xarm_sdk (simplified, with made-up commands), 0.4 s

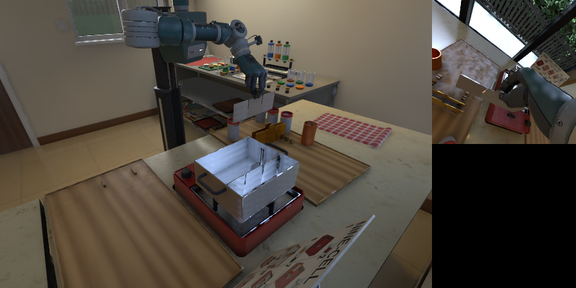R 518 -183 1017, 3 0 -100, 92 -40 3, 0, tips 14 43 124, 24 53 125, 6 54 125, -10 42 56, -22 42 51. Base. Camera 831 -928 1277, -47 72 -50, 84 54 -2
arm.set_servo_cartesian([517.6, -183.5, 1017.0, 178.4, -0.4, 66.5])
arm.set_gripper_position(0)
arm.move_thumb(14.3, 43.4, 123.6)
arm.move_index(24.2, 52.5, 125.2)
arm.move_middle(6.4, 54.0, 124.6)
arm.move_ring(-10.0, 42.2, 56.0)
arm.move_little(-21.9, 42.1, 51.0)
base.move(0.0, 0.0, 0.0)

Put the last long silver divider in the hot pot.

arm.set_servo_cartesian([543.9, -285.5, 1024.5, 176.9, -0.4, 66.5])
arm.set_gripper_position(5)
arm.move_thumb(24.0, 91.7, 87.2)
arm.move_index(16.1, 25.7, 108.9)
arm.move_middle(3.9, 29.4, 107.9)
arm.move_ring(-10.1, 42.4, 55.9)
arm.move_little(-21.4, 41.7, 51.2)
